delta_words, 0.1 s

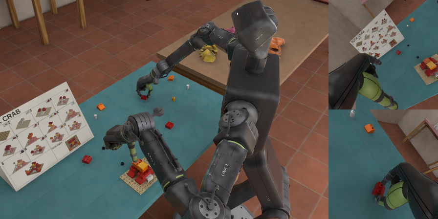R -74 1141 1442, 0 100 0, -98 0 20, 15, tips 15 25 124, 15 66 125, 6 43 66, -10 41 58, -21 40 53. L -112 829 746, 0 100 0, 76 0 -65, 72, tips 15 12 123, 15 -105 124, 6 -44 74, -10 -40 66, -22 -40 59. Base. Camera 1164, 2 65 76, 100 -4 0

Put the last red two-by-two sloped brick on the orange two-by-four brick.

R up 2 near 6 close 15t501517496i502484495m500500498r500500499l500501498 L right 0 tipaway 0 close 1t500500500i500500501m500500500r500500500l500500500 B500500500
